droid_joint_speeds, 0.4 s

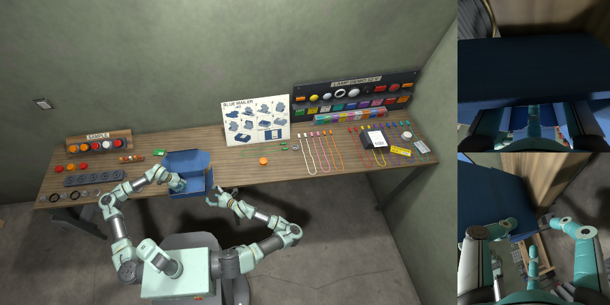R joints 37 61 -49 136 -146 40 51, 462 -122 877, 60 71 -36, -64 15 -75, 62, tips 0 -39 146, 34 19 147, -33 19 147. L joints 94 30 -93 93 -106 83 67, 544 61 864, 7 -33 -94, 88 47 -10, 0, tips 0 4 142, 3 -6 143, -7 -3 146. Torso joints 245. Base. Camera -159 -321 2238, 55 5 -83, -6 -99 -10

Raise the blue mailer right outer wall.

[0.20, -0.17, -0.08, 0.04, -0.28, 0.25, -0.04, 0.56, 0.000, 0.000, 0.000, 0.000, 0.000, 0.000, 0.000, 0.000, 0.000, 0.00, 0.00, 0.00, 0.00, 0.00, 0.00, 0.00, 0.99, 0.000, -0.002, -0.001, 0.000, 0.000, 0.000, 0.002, 0.000, -0.001, 0.000, 0.000, 0.000, 0.000]
